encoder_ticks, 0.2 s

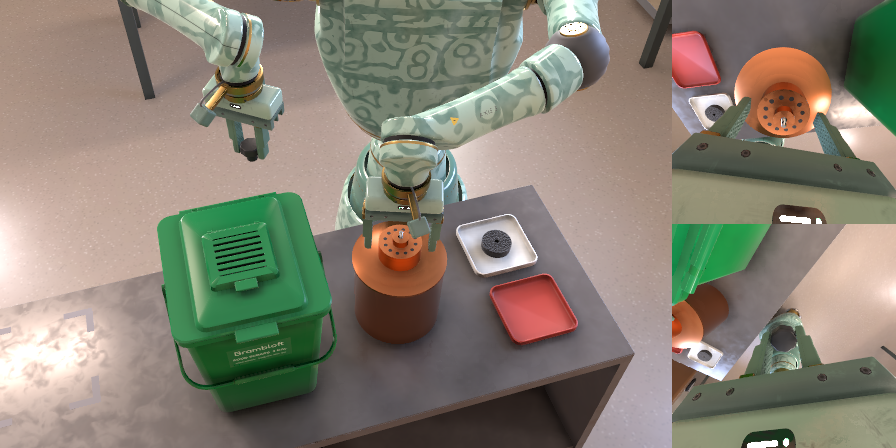R joints 138 56 -118 115 -101 105 -142, 424 -269 274, 0 1 -100, -31 -95 -1, 32. L joints 110 0 -104 63 138 -99 91, 541 -27 196, 0 -1 -100, -1 -100 1, 88. Torso joints 317. Base. Camera 1278 -60 1131, -63 -6 -77, -6 100 -2
3614,2683,711,3354,900,3247,433,32,3302,2048,865,2770,3617,918,3084,88,317,0,0,2048

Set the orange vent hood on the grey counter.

3614,2683,711,3354,900,3247,433,22,3297,2048,864,2774,3610,925,3085,88,317,0,0,2048
